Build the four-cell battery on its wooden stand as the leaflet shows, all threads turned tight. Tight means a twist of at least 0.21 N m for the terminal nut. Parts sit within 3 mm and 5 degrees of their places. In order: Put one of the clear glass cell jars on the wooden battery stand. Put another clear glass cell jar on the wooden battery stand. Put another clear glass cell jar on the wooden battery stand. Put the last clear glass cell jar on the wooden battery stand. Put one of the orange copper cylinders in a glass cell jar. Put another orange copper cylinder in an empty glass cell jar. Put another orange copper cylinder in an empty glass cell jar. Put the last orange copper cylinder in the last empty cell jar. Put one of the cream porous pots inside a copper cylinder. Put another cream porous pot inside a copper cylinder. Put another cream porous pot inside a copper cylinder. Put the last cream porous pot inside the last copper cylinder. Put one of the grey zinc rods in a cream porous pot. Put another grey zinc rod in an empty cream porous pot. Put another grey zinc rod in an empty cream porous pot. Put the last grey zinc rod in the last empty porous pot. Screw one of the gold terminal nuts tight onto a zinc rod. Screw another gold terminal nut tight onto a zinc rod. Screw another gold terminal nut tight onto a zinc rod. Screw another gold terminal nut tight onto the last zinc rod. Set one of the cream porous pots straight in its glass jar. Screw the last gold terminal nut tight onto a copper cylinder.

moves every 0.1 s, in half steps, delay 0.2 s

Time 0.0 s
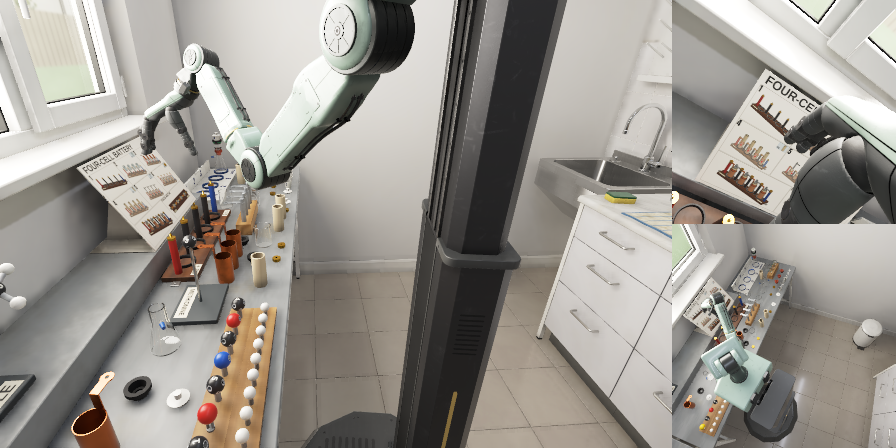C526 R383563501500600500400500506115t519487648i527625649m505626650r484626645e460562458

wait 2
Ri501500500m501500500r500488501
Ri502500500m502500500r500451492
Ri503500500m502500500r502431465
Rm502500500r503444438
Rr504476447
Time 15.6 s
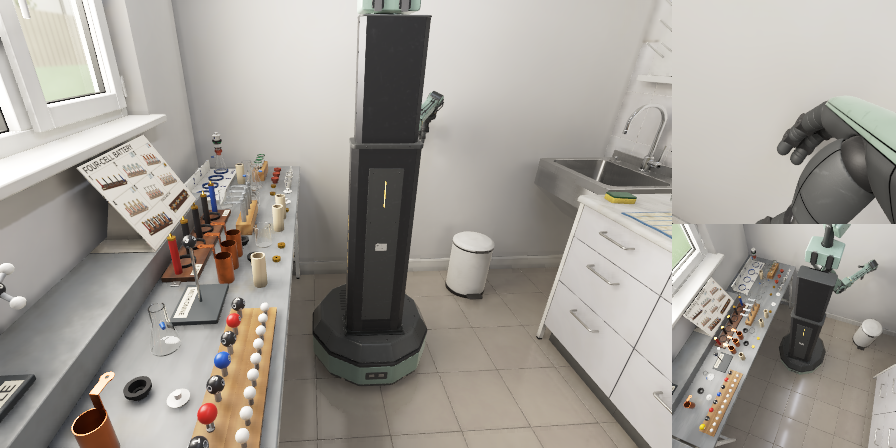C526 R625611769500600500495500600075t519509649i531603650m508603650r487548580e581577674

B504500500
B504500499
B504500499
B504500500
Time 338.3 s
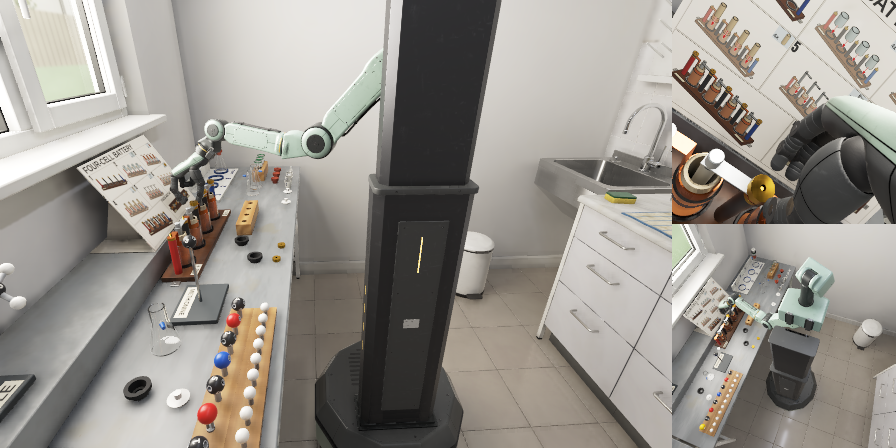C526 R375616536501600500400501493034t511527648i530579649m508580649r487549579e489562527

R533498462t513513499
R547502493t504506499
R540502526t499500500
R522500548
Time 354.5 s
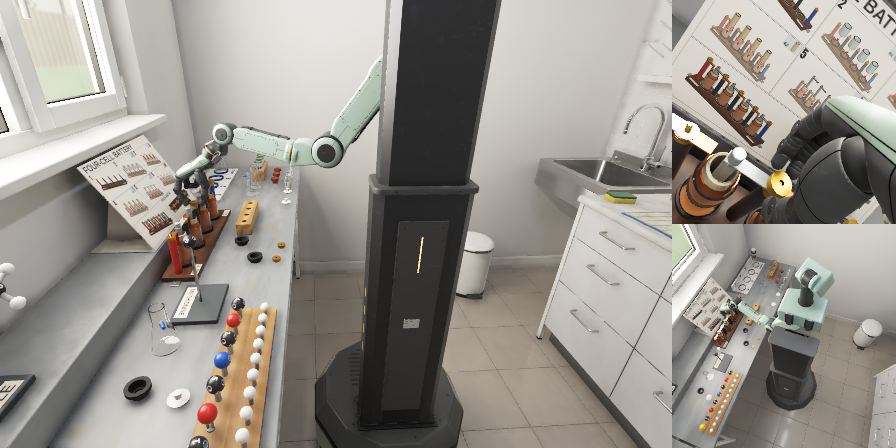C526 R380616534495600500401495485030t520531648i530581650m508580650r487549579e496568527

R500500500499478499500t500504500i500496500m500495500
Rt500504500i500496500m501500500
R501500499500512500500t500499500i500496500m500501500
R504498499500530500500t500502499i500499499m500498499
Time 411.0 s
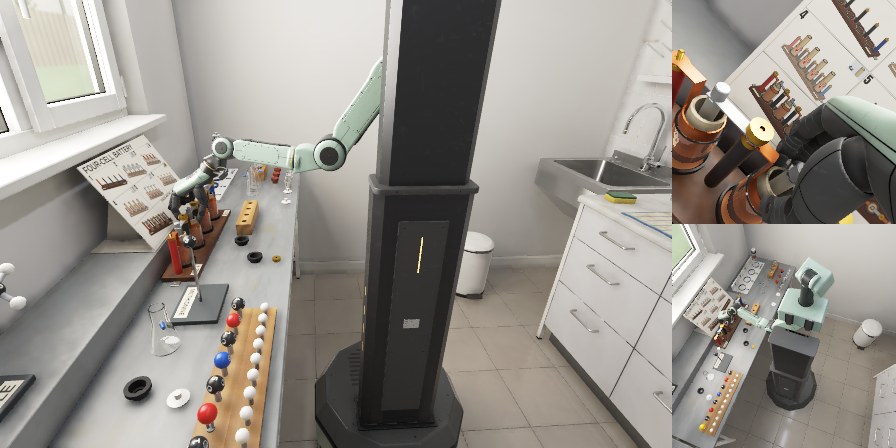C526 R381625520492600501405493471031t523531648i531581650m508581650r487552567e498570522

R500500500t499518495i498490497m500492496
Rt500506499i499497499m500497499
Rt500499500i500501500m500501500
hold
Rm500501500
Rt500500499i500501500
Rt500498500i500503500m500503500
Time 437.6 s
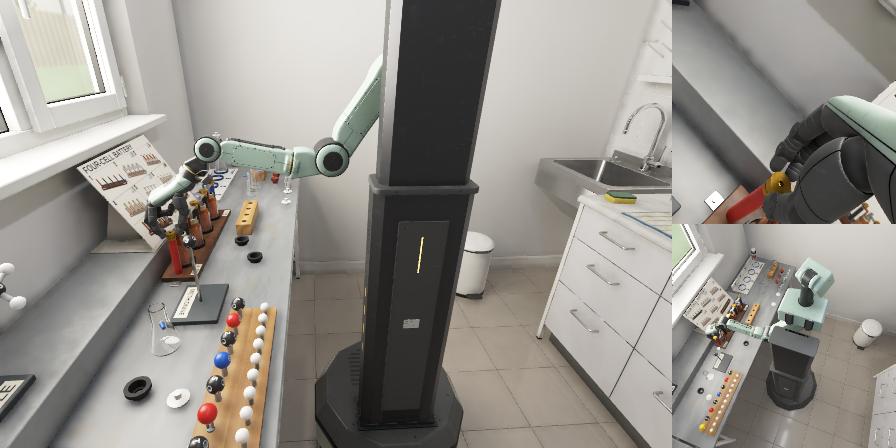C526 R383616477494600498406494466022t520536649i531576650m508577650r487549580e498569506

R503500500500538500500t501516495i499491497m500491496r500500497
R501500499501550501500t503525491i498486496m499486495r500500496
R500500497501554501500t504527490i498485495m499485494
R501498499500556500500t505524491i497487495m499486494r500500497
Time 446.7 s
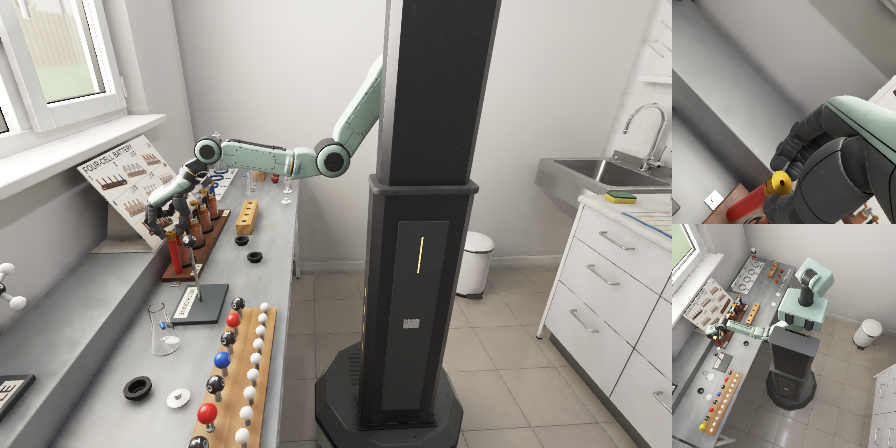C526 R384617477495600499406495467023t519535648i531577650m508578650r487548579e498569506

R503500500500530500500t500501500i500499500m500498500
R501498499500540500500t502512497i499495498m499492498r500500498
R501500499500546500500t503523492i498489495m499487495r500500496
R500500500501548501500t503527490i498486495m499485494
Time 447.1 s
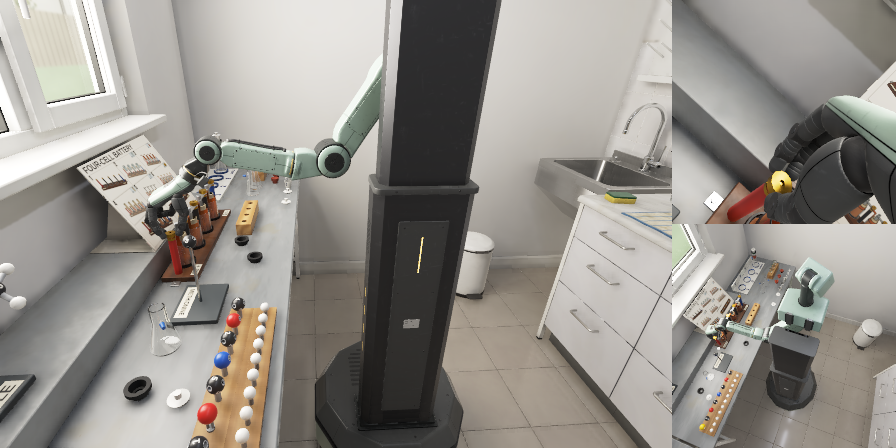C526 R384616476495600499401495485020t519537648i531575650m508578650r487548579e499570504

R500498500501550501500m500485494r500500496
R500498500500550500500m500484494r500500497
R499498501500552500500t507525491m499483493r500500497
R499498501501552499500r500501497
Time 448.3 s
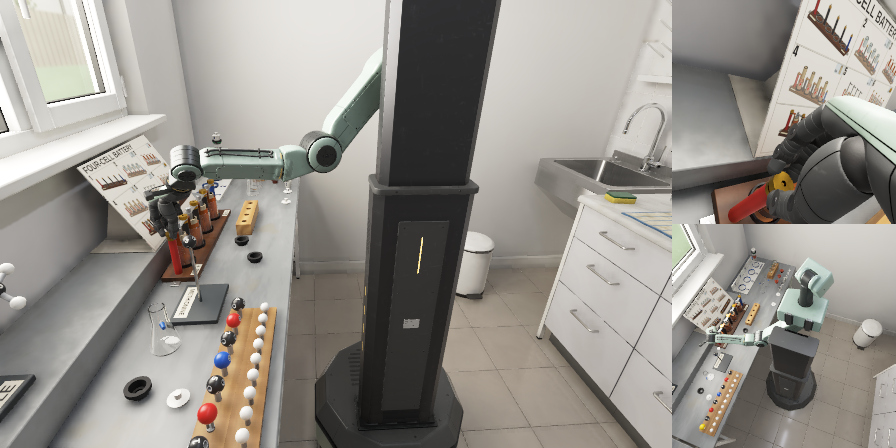C526 R383616476496600504424495564016t518539648i532571649m507577650r487551568e491561490

Rt503510498i499496499m500494498r500499500
Rt501500500i501500500m501500500
Rt500499500m500501500
Ri500501500
Rt501500500m500501500
Rt500499500i499501500m500502500
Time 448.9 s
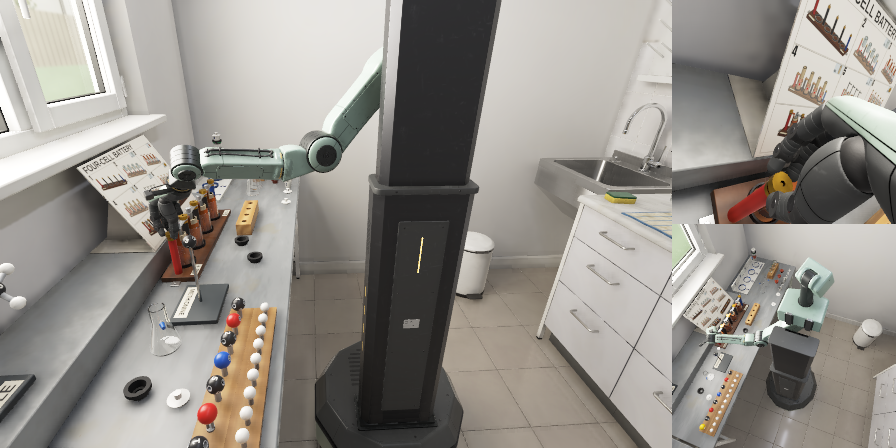C526 R383616476496600504424494565020t517537648i533574650m507579650r487551568e491561490

Rt501496500i499505500m500504500r500499503
Rt501495500i499507499m501503499r500499506
Ri498506499m501500499r500498507
Ri499502500m501499500r500499507
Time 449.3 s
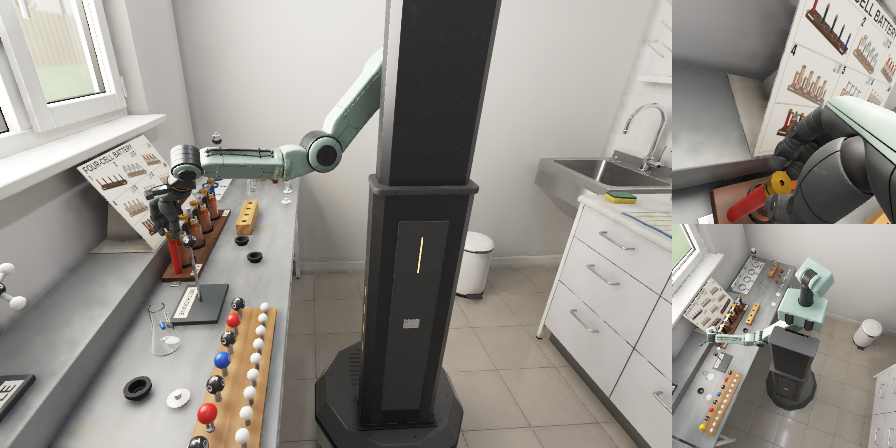C526 R383616476496600504424495565028t518533648i532579650m507582650r487550571e491561490

Rt501500500r500499505
Rr500500503
Rr500500502
hold
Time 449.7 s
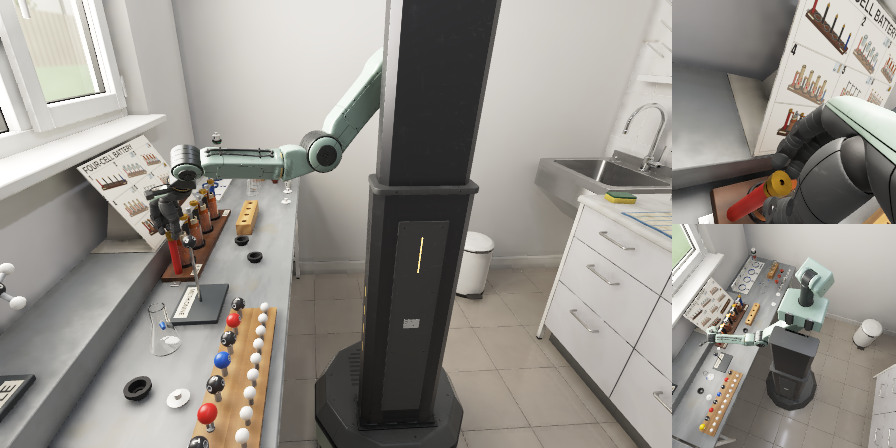C526 R383616476496600504424495565030t519532648i531581650m508581650r487549579e491561490

R500500500500498500500
R501500501500478500500
R503500503499454499500
R503500506497444500500
R501498504499442501500
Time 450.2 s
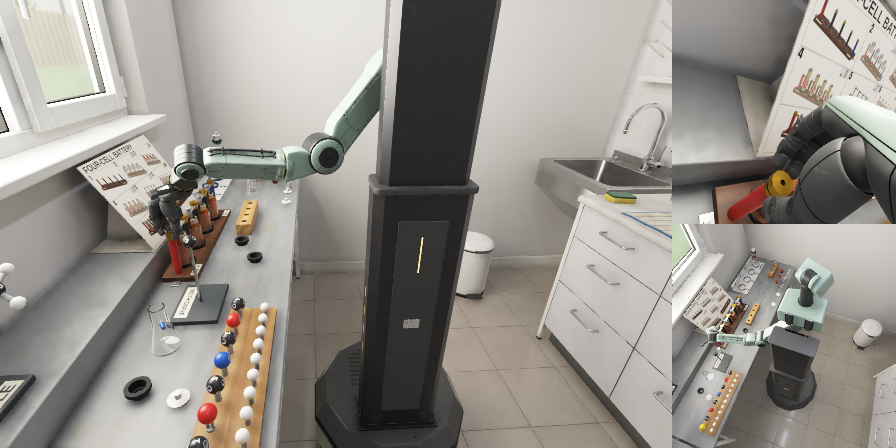C526 R383617476497600503414495550030t519532648i531581650m508581650r487549580e495565493

R501500501499440501500
R500500500500440500500
R499500501500442500500
R499498501499444501500t500499500i500501500m500499500
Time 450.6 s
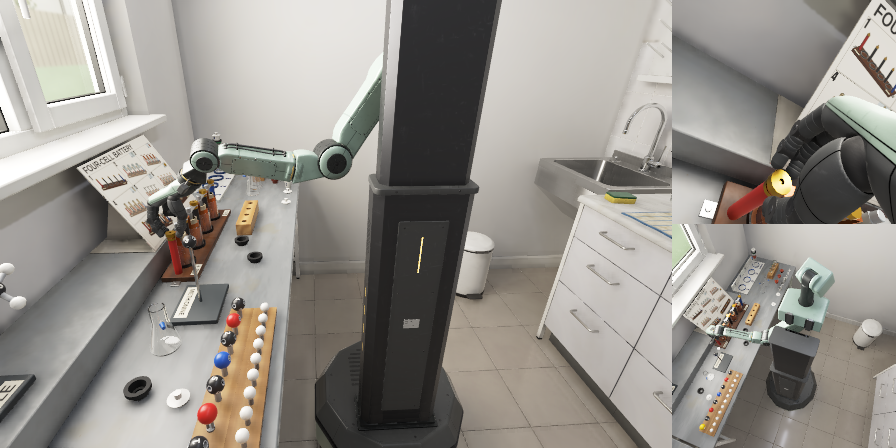C526 R384617477496600501400496508030t519532648i531581650m508581650r487549580e499570501

R500498503497450500500t500503500i500497500m500496500
R500500503497460500500t500504500i500496500m500495500
R500500500499474501500i500496500m500495500
Rt500503500i500496500m500500499
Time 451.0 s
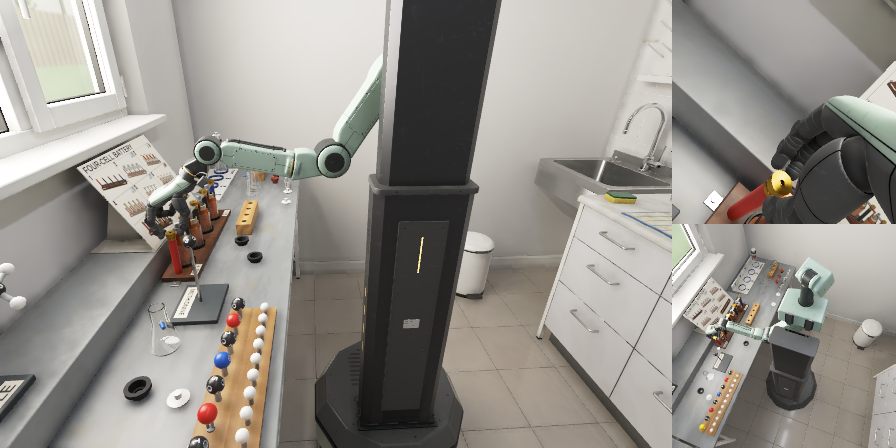C526 R384617477495600499405495471025t519534648i531579650m508578650r487549580e498569506

R501500499499508499500t500503500i500496500
R501500499499526499500t500498500i500496500
R501498499500538500500t501505499i500498499m500496499
R501498499500546500500t502516495i499493497m500490497r500500497
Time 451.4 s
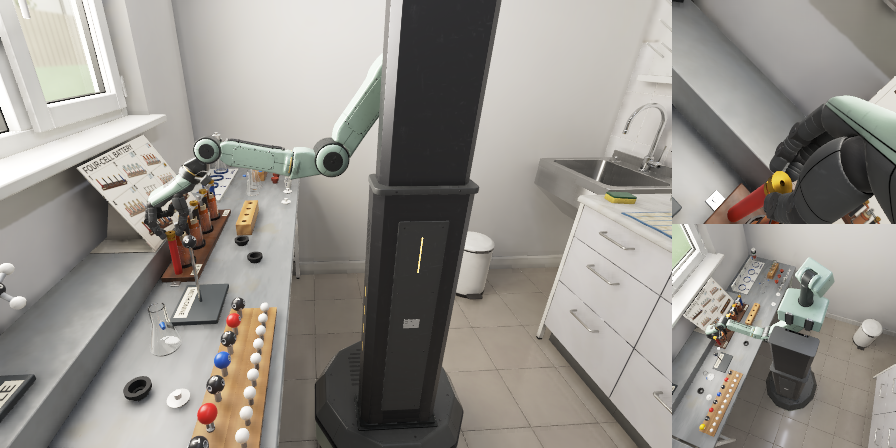C526 R384617477495600498403495475022t519535648i531575650m508579649r487549580e498570505

R500500500501548499500t503527491i498488496m499486495r500500496
R500500500503550500500t503526491i498487496m499484494
R500498500501550501500r500500497
R500498500501552501500t506525491r500500497
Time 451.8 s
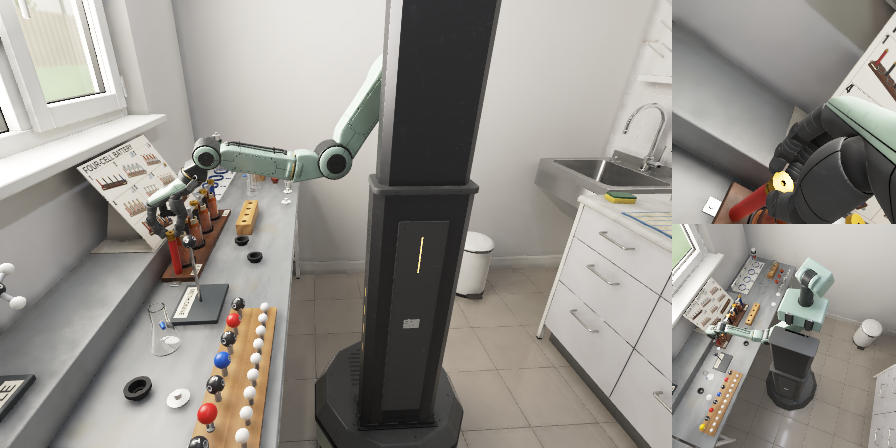C526 R384617476496600500401495510017t517539647i531573649m508578650r487549576e499569500

R499500501500552500500m499483493r500500497
R500498503500550500500t510525491i497490496r500501497
R501498501501546499500t511526491r500501497
R499498499501540499500
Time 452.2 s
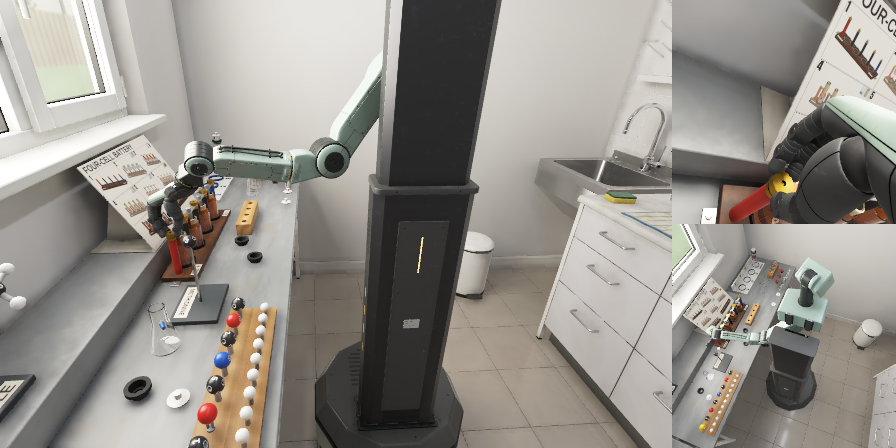C526 R383617476495600502412495547016t514539647i532573649m507577650r487549572e496566494

R500498500500528500500t512526491i496488496m500485494r500501497
hold
R503498503500504500500
Rm500484493r499501499
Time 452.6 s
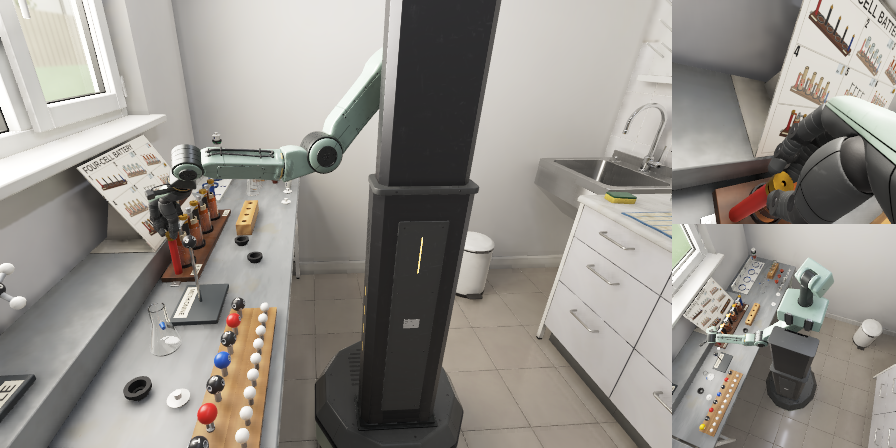C526 R383616476496600503423495564017t518539648i531572649m508577650r487550568e492561490

Rt507524491i498489496m500485493
Rt503512496i499494498m500493497r500501500
Rt499500500i500499500m499500500r501499501
Ri500501500m499500500
Rt501500500m500501500r500499500
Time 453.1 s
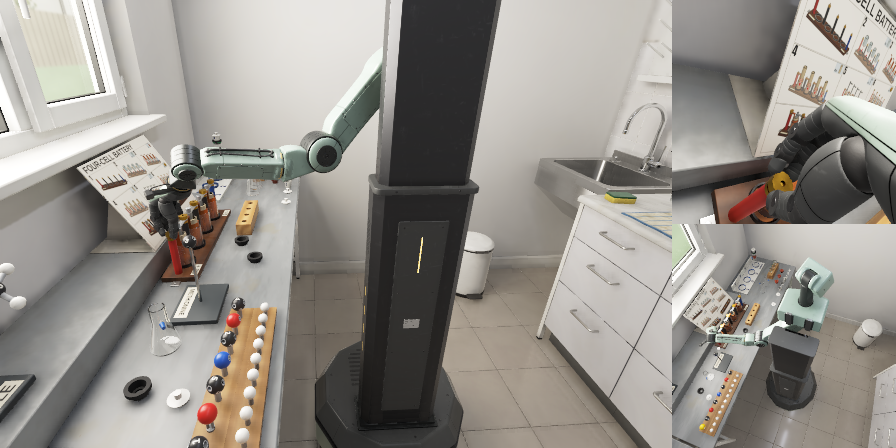C526 R383616476496600503424495564019t518538648i531574650m508578650r486551568e491561490

Rt501500500i499500500
Rt500499500i499501500m500502500
Rt500497500i499503500m500504500
Rt500496499i500503499m500503500
Rt500498500i500503499m500501500
Rt500499500i500501500m500499500r500500501
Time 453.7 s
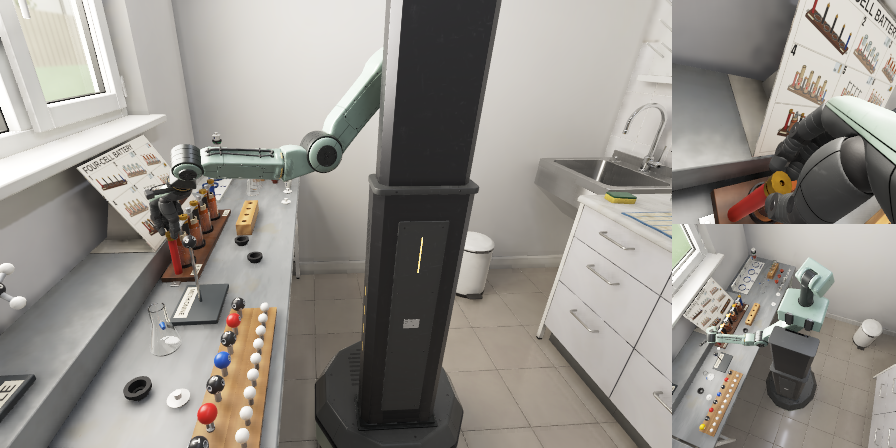C526 R383616476496600503424495564026t518534648i531577650m508582650r486550568e492561490

R500500500t501499501i500501501r500499506
Rr500498507
Ri500501500r500499507
Rr500500505
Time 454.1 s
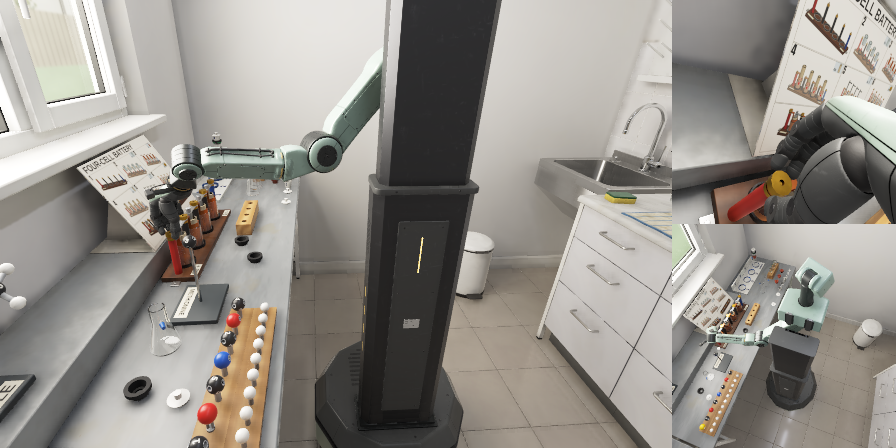C526 R383616476496600503424495564029t518532648i531580650m508581650r487549572e492561490

Rr500500504
R501500501501484499500
R503500503501460499500
R503500503500444500500
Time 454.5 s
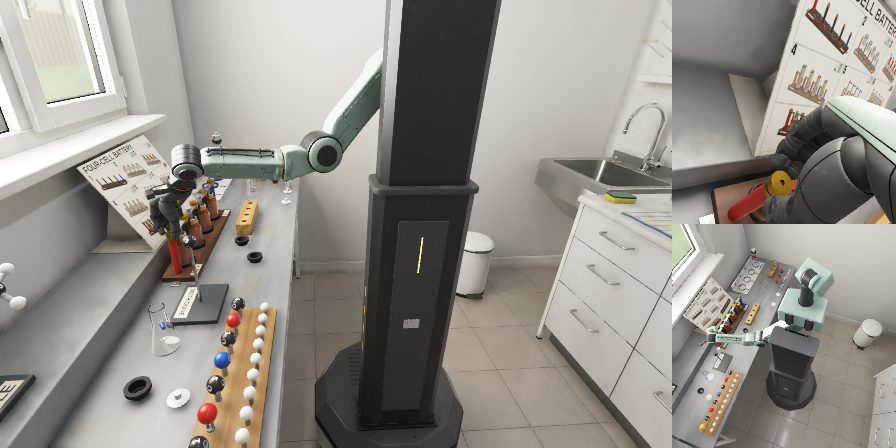C526 R383616476496600503423495563030t519532649i531580650m508581650r487548579e492562491

R503498503499438501500
R501500501499438501500
R500500500499440501500
R500500500500442500500
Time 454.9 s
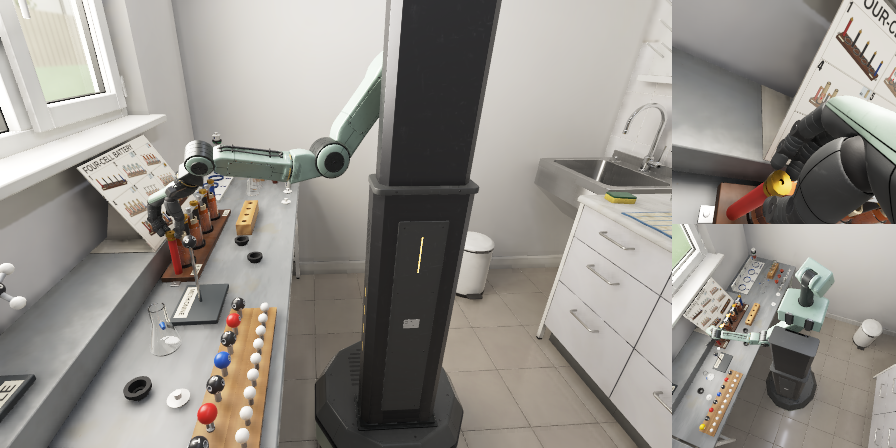C526 R384616477496600502403495526030t519532649i531580650m508581650r487548579e499569499

R500500503500442500500
R500500503497448500500t501504500i500498500m500496499
R500500503497460500500t501505500i500496500m500494499
R499498501497474500500t500505500
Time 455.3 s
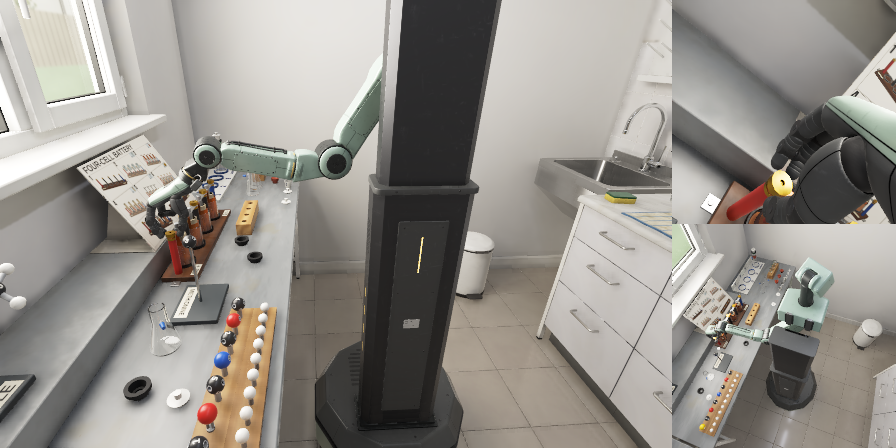C526 R384617477495600501402495482029t519532649i531580650m508581650r487548579e499570505

R500498500499488499500t500504500i500496500m500501500
R501500499500510500500t500499500i500496500
R501500499500538500500t500505498i499499499m500497499
R501500499500554500500t502517495i499494498m500491497r500500498
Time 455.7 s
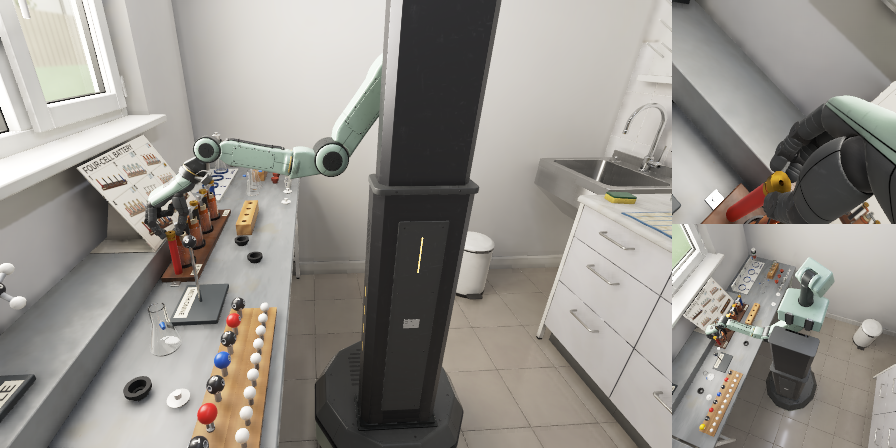C526 R383616477495600499406495467022t519536649i531576650m508578650r487548579e498569506

R500500497500558500500t503527491i498489496m500487495r500500496
R500498497501558501500t503526491i498488496m500486495
R499498499501558501500t504519494i498492498m500489496r500500497
R497498500500560500500m499488496r500500497
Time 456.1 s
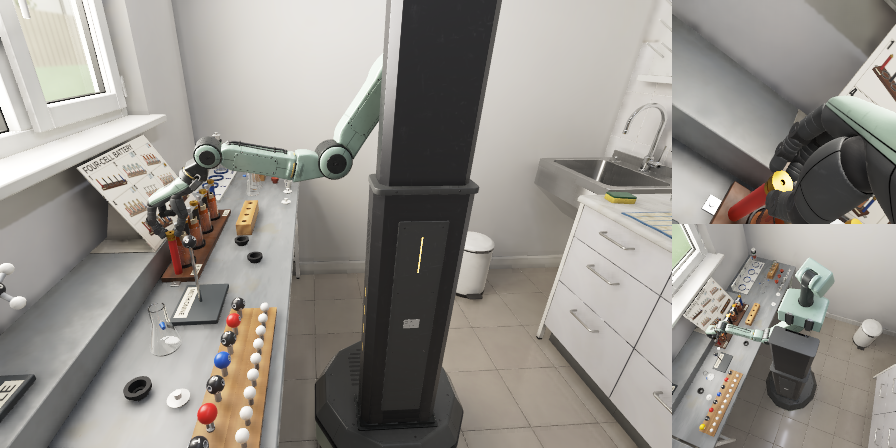C526 R384617476495600500400495506018t518539648i531575649m508578650r487548576e500570500

R500498500501564499500t508522493i498491498m499486495r500500497
R499500499501566499500t509525491i498489496m499485494r500501497
R497500497500566500500t510527490i497487495m499485493r500501497
R499498499501548501500t512528490m499486494r500501497
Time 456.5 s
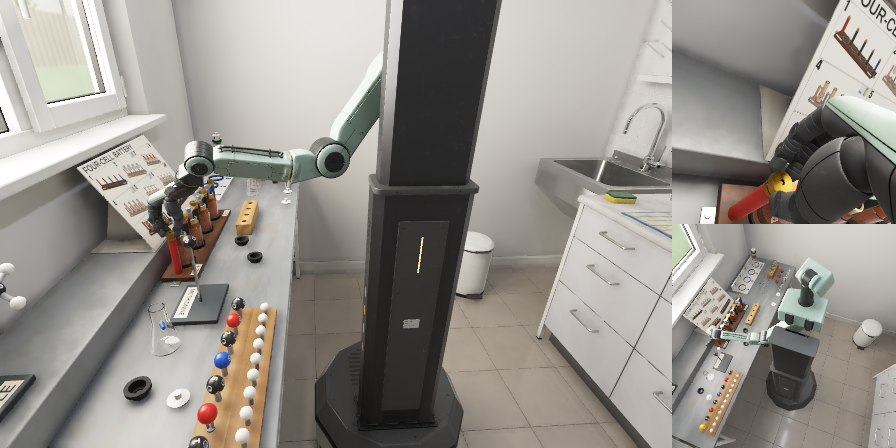C526 R384617476496600503414495550017t514539648i531575650m508577650r487549573e494564492

Rr500501497
R500498500501504499500t511528490
hold
Rt511525491i498489497m500487495r500501499
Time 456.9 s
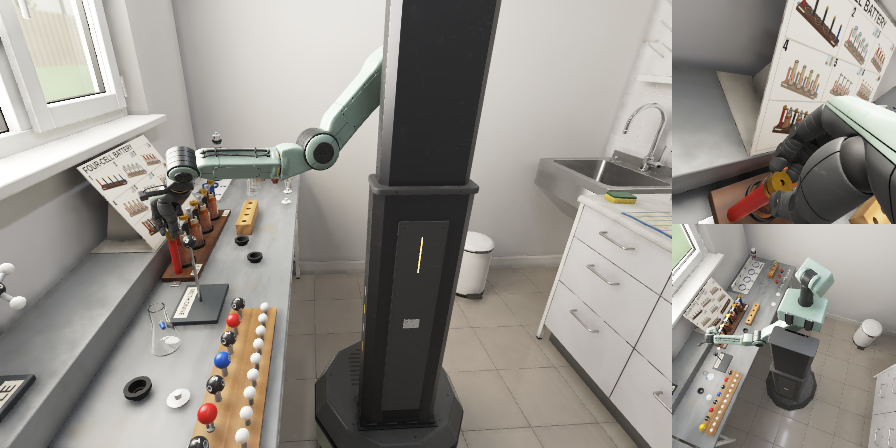C526 R383617476496600504430494572017t515539648i531574649m508576650r487550569e489559488

Rt505512497i499495499m500494498
Rt499500500i500500499m499500500r500500501
Rt499500500i500501500m499500500r500499501
Rt500499500m500500499
Ri500501500m500501500
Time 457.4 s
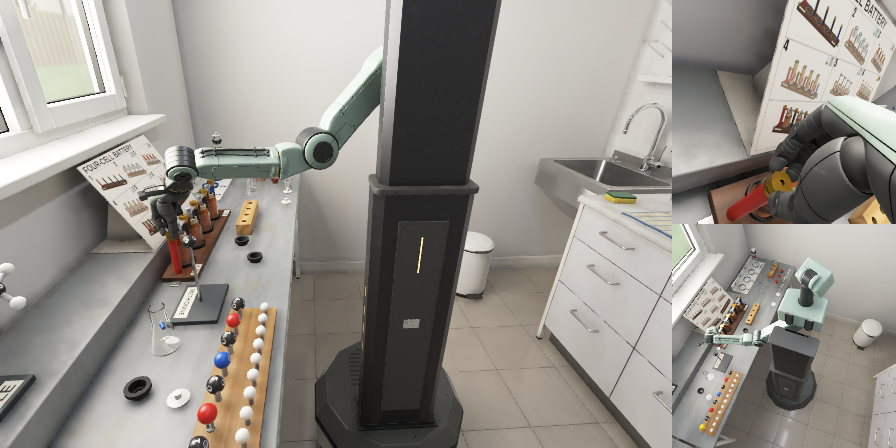C526 R383616476497600504430495572020t515538648i531576649m507578650r487551568e489558488

Rt501499500i500502500m500502500
Rt500497500i500504500m500504500
Rm500503500
Rt501496500m501501500r500499503
Rt503497500m501499500r500499506
Rt503498500r500499507
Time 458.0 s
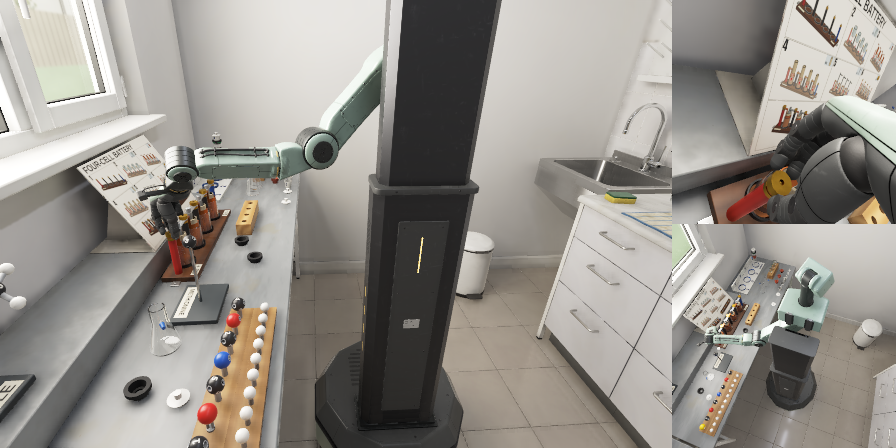C526 R383616476497600504431495572028t515534648i531580650m507582650r487550569e489558488

Rt503499500r500499507
hold
Rr500500503
hold
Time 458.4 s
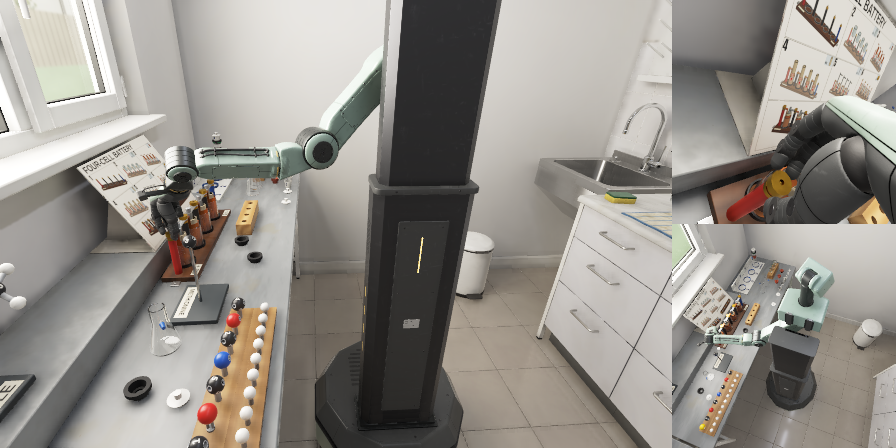C526 R383616476497600504431495572030t519531648i531581650m508581650r487548578e489558488

R503490500
R503480500500498500500
R511466500499490499500
R524450501499478499500
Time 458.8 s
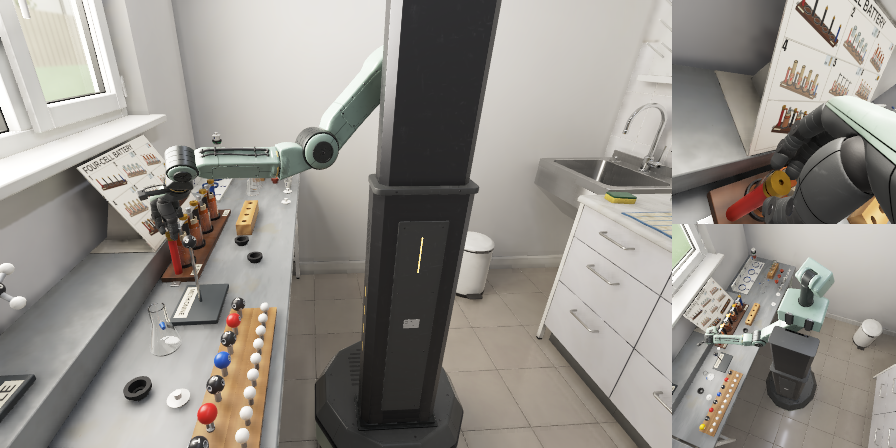C526 R383615476497600504430495572030t519531648i531581650m508581650r487548579e489559488

R535446504500470497500t500497500i500503500m500503500
R544452504500462497500t500493500i500507500m500507500
R548460506499456496500t500491500i500510500m500510500
R554462506499450496500t500490500i500511500m500511500
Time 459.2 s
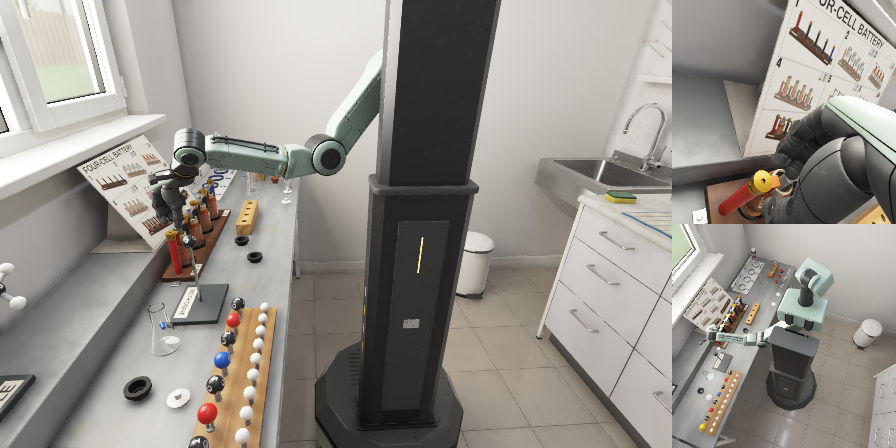C526 R389605476497600503418496558034t519530648i531583650m508583650r487548579e498567493

R559458506497444494500t500489500i500510500m500510500
R562458506497444494500t500490500i500509500m500509500
R557462506496448496500
R544472504497458497500
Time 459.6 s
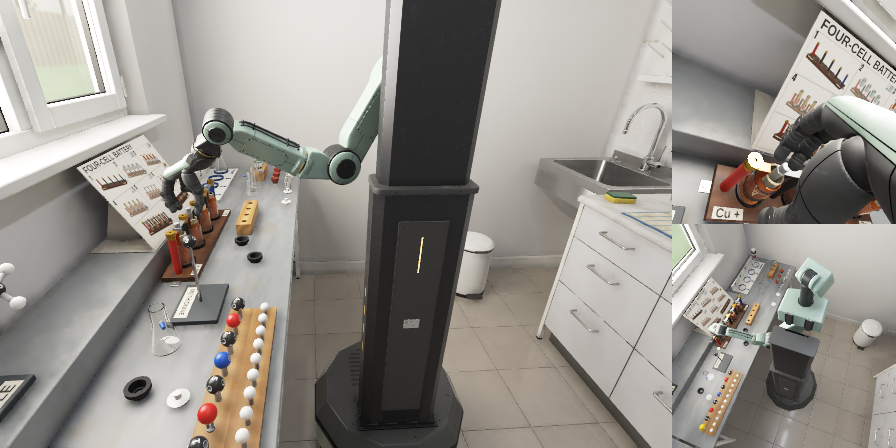C526 R402595477499600501402499522061t519517649i531596650m508596650r487548579e508575500

R530482501499472499500
R514490500500486497500
hold
R500500500
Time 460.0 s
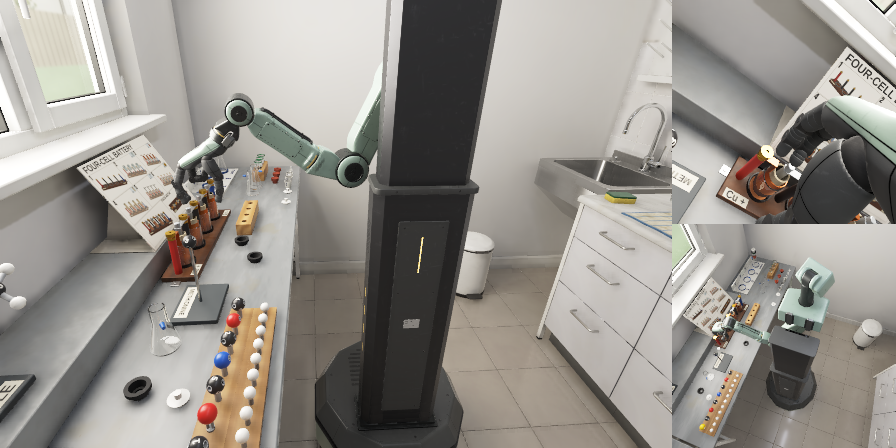C526 R410590478499600500400499495069t519512649i531600650m508600650r487548579e512577504

R501500501500500500500
hold
R500500500
hold
